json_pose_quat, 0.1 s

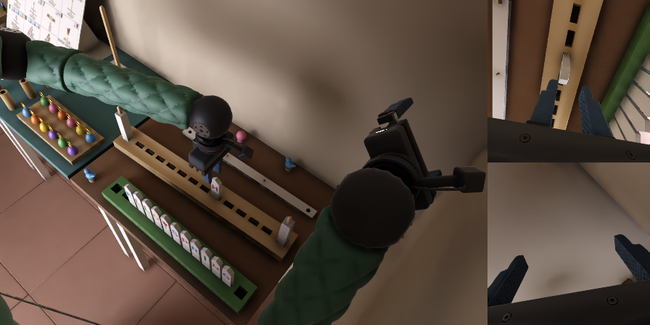R 706 -357 498, 95 -1 -32, -21 -77 -61, 110. L 627 -3 148, -1 0 -100, -100 -5 1, 28. Camera 257 -351 919, 47 33 -82, 63 -78 5
{"right": {"position": [0.706, -0.357, 0.498], "rotation": [0.195, -0.761, 0.281, -0.551], "gripper": 0.110}, "left": {"position": [0.627, -0.003, 0.148], "rotation": [0.003, 0.724, -0.690, -0.001], "gripper": 0.028}}

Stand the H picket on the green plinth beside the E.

{"right": {"rotation": [0.195, -0.761, 0.280, -0.551]}, "left": {"position": [0.634, -0.010, 0.146], "rotation": [0.001, 0.723, -0.691, 0.002]}}
